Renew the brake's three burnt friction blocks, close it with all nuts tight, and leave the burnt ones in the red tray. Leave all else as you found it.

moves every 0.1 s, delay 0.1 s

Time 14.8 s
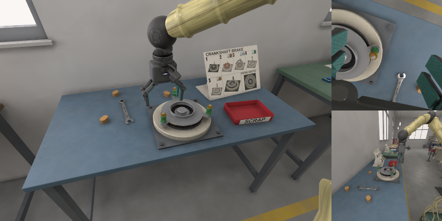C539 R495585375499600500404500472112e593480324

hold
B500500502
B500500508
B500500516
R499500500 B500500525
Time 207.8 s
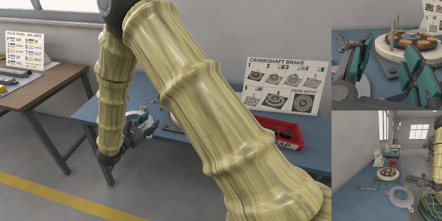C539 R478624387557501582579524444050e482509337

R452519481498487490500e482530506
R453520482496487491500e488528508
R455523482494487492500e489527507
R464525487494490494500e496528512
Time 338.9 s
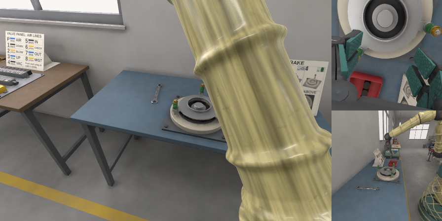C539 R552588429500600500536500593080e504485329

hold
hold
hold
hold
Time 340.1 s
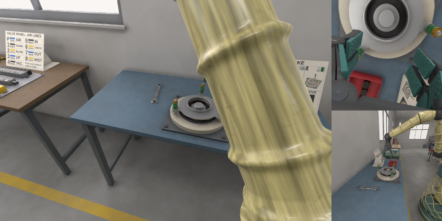C539 R552588429500600500535500594080e505484328

done
